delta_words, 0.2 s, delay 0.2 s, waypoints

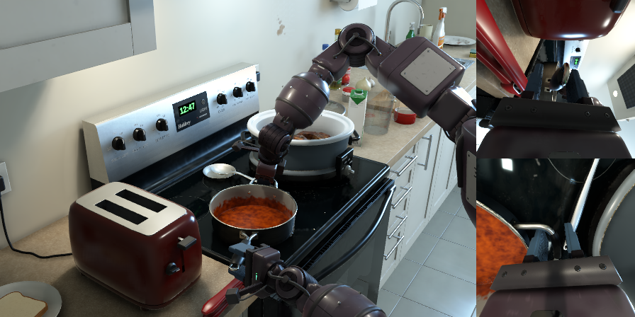R 75 715 1336, -12 93 34, 23 -31 92, 31. L -2 690 921, -67 15 73, 3 -98 22, 42. Camera 778, 0 43 90, 100 0 0

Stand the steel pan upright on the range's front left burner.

R right 3 up 21 near 7 tipaway 0 L right 14 up 4 near 14 cw 1
